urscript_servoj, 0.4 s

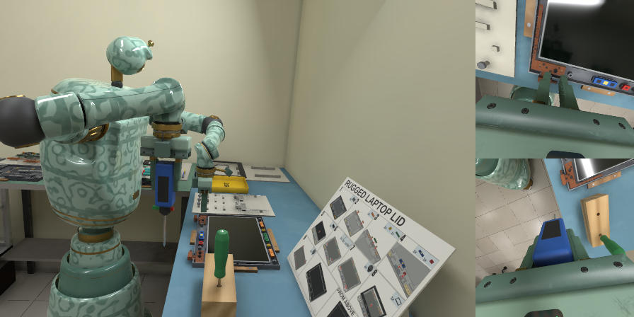R joints 135 81 -110 127 -120 123 -88, 363 -364 247, 0 0 -100, 100 1 0, 42. L joints 92 9 -100 100 -129 98 70, 410 -18 62, 0 1 -100, 15 -99 -1, 16. Torso joints 287. Base. Camera 565 -1101 488, -4 98 -21, 100 6 7
servoj([2.3616, 1.4189, -1.9151, 2.2178, -2.0871, 2.1552, -1.5284]) # right
rq_move(158) # right
servoj([1.6076, 0.1629, -1.7375, 1.7382, -2.2511, 1.7077, 1.2304]) # left
rq_move(217) # left
set_torso([0.287])
set_base([0.000, 0.000, 0.0000])

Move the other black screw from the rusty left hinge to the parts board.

servoj([2.3631, 1.4182, -1.9139, 2.2169, -2.0861, 2.1576, -1.5295]) # right
rq_move(181) # right
servoj([1.5828, 0.1574, -1.7560, 1.7239, -2.2698, 1.6790, 1.2182]) # left
set_base([0.000, 0.000, 0.0001])
